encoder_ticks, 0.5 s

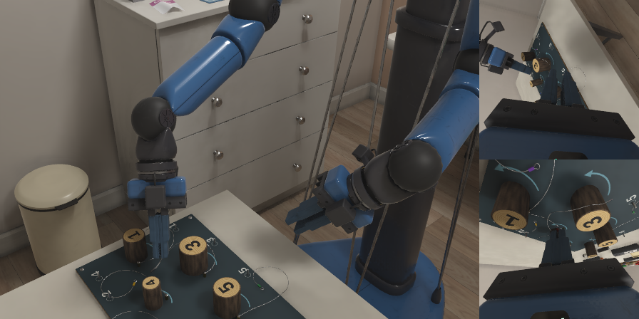R joints -16 29 48 23 -55 -48, 639 19 847, 29 42 -86, -81 58 1, 2. L joints 15 -11 101 47 -77 12, 443 149 891, 40 -63 -67, -36 56 -75, 13. Torso joints 775. Base. Camera 958 626 1491, -52 -64 -56, -77 63 0
1866,2383,2599,2311,1419,1502,2,2219,1918,3202,2581,1174,2188,13,775,0,0,2048

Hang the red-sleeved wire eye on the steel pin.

1763,2416,2533,2207,1481,1706,0,2219,1918,3202,2581,1173,2187,13,775,0,0,2048
